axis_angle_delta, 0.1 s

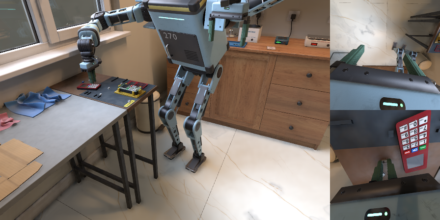R 483 -353 776, 0 0 -100, 93 37 0, 13. L 366 415 1093, 0 0 -100, 0 -100 0, 110. Base. Camera 1106 766 1288, -64 -56 -52, -65 76 -3

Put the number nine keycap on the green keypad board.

right position: 0.0 0.5 1.4; rotation: 0.00 0.00 1.00 2.5; gripper: 1.2
left position: 0.0 0.0 0.0
base: 0.0 0.0 0.0
